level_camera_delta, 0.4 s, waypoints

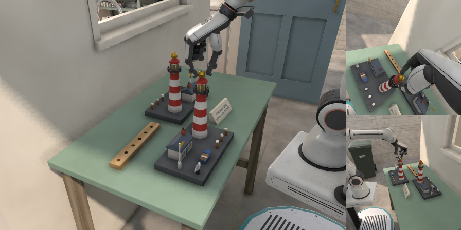R 93 380 923, 2 100 -1, -100 2 -3, 13, tips 17 42 176, 27 90 178, 9 63 99, -14 59 88, -31 58 79. Base. Camera 666, -1 51 86, 100 2 0

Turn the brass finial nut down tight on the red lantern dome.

R500500500500500500487t490513499i510487499m500500500r500500500l501500500 B500500500
